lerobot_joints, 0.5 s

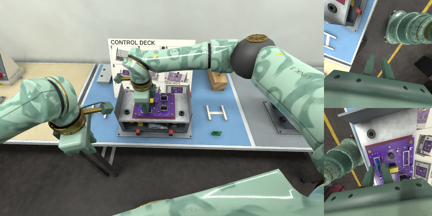R joints 84 14 -99 80 -126 94 -35, 477 -42 164, -1 -2 -100, 96 -27 -1, 22. L joints 59 38 -66 128 122 -137 42, 333 143 222, -2 1 -100, -100 1 2, 22. Torso joints 415. Base. Camera 113 -18 643, 58 -14 -80, -24 -97 0
{"right_j1.pos": 83.9, "right_j2.pos": 13.8, "right_j3.pos": -98.8, "right_j4.pos": 80.4, "right_j5.pos": -125.8, "right_j6.pos": 94.2, "right_j7.pos": -34.7, "right_grip.pos": 20, "left_j1.pos": 59.4, "left_j2.pos": 38.0, "left_j3.pos": -66.0, "left_j4.pos": 128.0, "left_j5.pos": 122.3, "left_j6.pos": -136.9, "left_j7.pos": 42.4, "left_grip.pos": 20, "t1.pos": 415.3, "forward.pos": 0.0, "left.pos": 0.0, "turn_left.pos": 0.0}

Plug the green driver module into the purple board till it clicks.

{"right_j1.pos": 90.2, "right_j2.pos": 29.3, "right_j3.pos": -98.8, "right_j4.pos": 99.2, "right_j5.pos": -124.4, "right_j6.pos": 97.8, "right_j7.pos": -33.4, "right_grip.pos": 20, "left_j1.pos": 59.4, "left_j2.pos": 38.0, "left_j3.pos": -65.9, "left_j4.pos": 128.0, "left_j5.pos": 122.2, "left_j6.pos": -136.9, "left_j7.pos": 42.3, "left_grip.pos": 20, "t1.pos": 415.4, "forward.pos": 0.1, "left.pos": -0.1, "turn_left.pos": 0.0}
